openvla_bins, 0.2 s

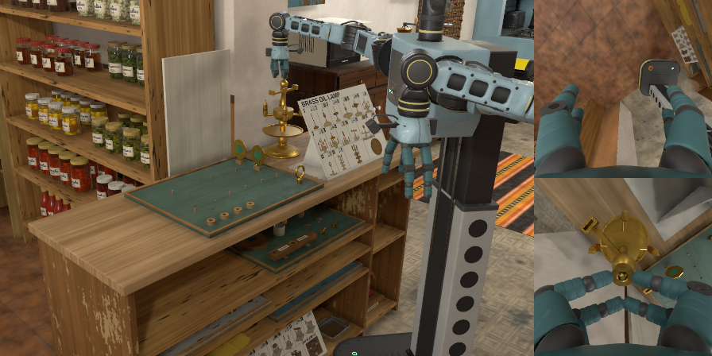R 47 -378 2170, -1 92 38, 12 38 -92, 19, tips 19 -18 109, 19 17 108, -19 7 108, -19 -6 108. L 278 1 1127, -1 93 37, -15 -37 92, 112, tips 19 66 131, 19 -66 131, -19 -66 131, -19 66 131. Base. Camera 751, 1 -93 -37

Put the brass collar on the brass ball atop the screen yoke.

128 130 129 128 128 128 10 128 128 128 128 129 129 128 128 128 128 128 128 128 128 128 128 128 128 255 128 128 128 128 128 128 128 128 128 128 128 128 128 128 128
